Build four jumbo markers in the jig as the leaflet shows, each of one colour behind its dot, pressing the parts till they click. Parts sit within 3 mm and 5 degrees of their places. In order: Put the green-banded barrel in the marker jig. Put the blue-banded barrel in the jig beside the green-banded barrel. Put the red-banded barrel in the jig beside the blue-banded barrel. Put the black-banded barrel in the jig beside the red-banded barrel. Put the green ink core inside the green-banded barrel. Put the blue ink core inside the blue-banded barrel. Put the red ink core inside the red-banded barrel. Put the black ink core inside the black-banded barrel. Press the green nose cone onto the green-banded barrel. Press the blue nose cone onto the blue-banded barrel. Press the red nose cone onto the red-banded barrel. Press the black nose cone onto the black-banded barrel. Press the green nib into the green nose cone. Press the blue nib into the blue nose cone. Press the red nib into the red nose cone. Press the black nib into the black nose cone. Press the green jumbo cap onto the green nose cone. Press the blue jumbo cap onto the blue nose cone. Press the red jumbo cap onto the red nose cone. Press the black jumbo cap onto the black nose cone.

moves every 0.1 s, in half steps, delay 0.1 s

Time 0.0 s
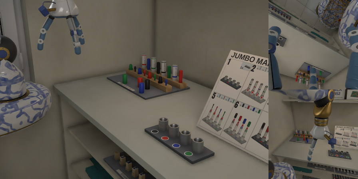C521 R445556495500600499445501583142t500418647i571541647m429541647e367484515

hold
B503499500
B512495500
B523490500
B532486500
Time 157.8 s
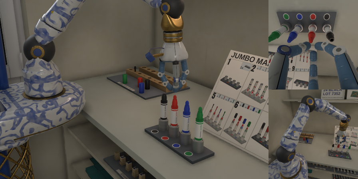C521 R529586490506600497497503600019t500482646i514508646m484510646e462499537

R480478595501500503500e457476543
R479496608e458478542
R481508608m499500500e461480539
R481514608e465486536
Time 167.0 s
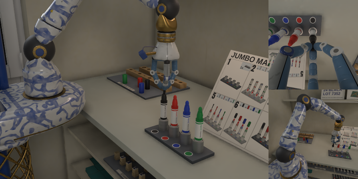C521 R523594498498600498497502600004t500489646i508505646m491505646e462499542

R500524500
R500516500
R500514500
R500514500
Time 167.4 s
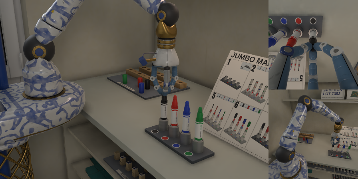C521 R523597498499600498497502600004t500489646i508504646m491505646e463500542

hold
R500512500
hold
Rt500512494i485490490m515491491
R500508500t500504498i494496497m505497497
R500504500t500499500i500501500m499500500
R500500500t500499500i501500500m499500500
R500494500t500498500i501501500m499501500
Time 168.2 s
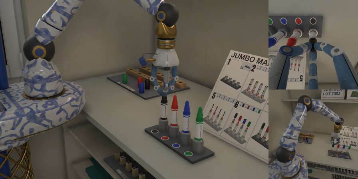C521 R523597498499600498497502600007t500487646i509505646m490505646e463500542

R500478500t500498500i502501500m498501500
R498458504t500495500i506503500m495503500e485490508
R494446522t500489500i511506500m490506500
R488446543t500486500i514508500m487508500
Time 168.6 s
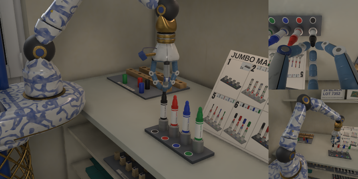C521 R523591498499600498497502600016t500483646i513507646m486507646e461499542

R479462570
R471484591
R470502603
R471514606
